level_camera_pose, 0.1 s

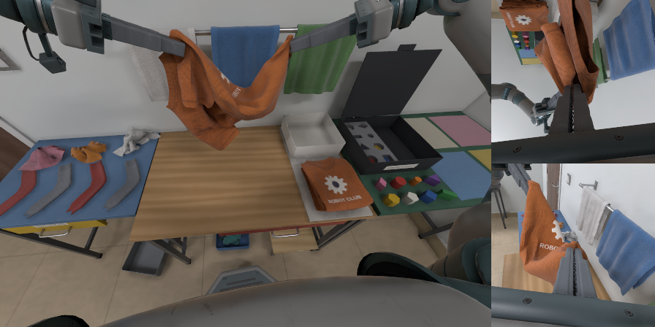R 120 150 471, -87 40 28, 31 0 95, 2. L -139 133 403, 82 41 41, -44 -1 90, 3. Base. Camera 688, 0 79 61, 100 0 0
R530537368413540528531500595002 L465533351582541541456499590003 B500500500

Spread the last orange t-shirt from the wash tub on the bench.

R529548366411538524526500596000 L463528351574557535458498591003
